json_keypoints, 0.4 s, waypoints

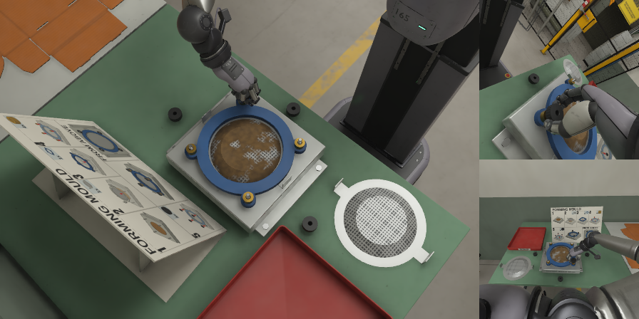R 385 -205 97, 0 0 -100, -10 99 0, 26, tips 13 20 104, 20 58 105, 5 58 105, -9 34 52. Base. Camera 768 176 991, -27 -29 -92, -68 74 -3
{"arm": {"points": [384.8, -205.1, 216.8, 387.3, -227.4, 96.7, 382.6, -182.0, 96.8], "thumb": [13.0, 19.9, 104.2], "index": [19.6, 58.0, 104.7], "middle": [4.8, 58.3, 104.6], "ring": [-8.6, 33.9, 52.5]}, "base": [0.0, 0.0, 0.000]}

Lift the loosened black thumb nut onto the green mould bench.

{"arm": {"points": [385.3, -205.1, 219.8, 389.4, -219.2, 99.8, 381.0, -189.7, 99.9], "thumb": [14.0, 33.3, 101.1], "index": [19.1, 51.6, 103.8], "middle": [5.0, 53.0, 102.9], "ring": [-8.6, 33.9, 49.8]}, "base": [-0.1, 0.2, 0.000]}
